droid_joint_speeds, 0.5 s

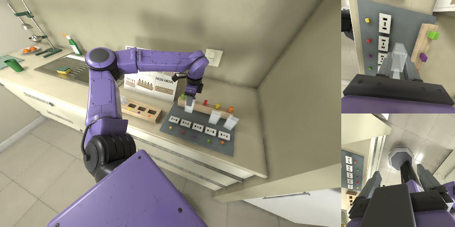R joints 150 63 73 120 79 139 -138, 328 -233 319, 0 0 -100, -57 -82 0, 94. L joints 135 60 50 106 79 101 120, 484 303 142, 0 0 -100, 91 41 0, 31. Torso joints 756. Head 46 50. Camera 104 55 567, 44 47 -77, 72 -69 0

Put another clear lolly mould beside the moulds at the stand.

[0.00, 0.00, 0.00, 0.00, 0.00, 0.00, 0.00, 0.00, 0.17, 0.24, -0.12, 0.13, -0.14, 0.12, -0.13, 0.71, 0.000, 0.00, 0.00]
